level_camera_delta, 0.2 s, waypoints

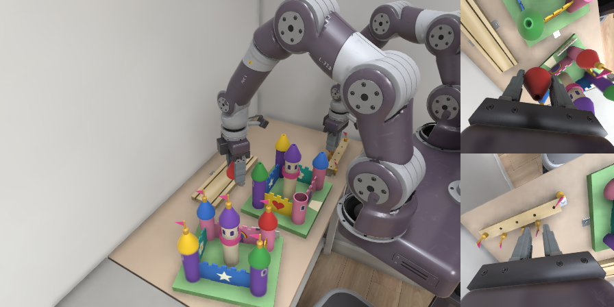R 362 703 992, 0 100 1, -68 0 -73, 25. L -4 574 698, 0 100 0, 34 0 -94, 51. Base. Camera 784, -2 59 81, 100 3 0

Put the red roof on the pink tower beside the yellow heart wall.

R500500500 L553487497500500499495 B500500500
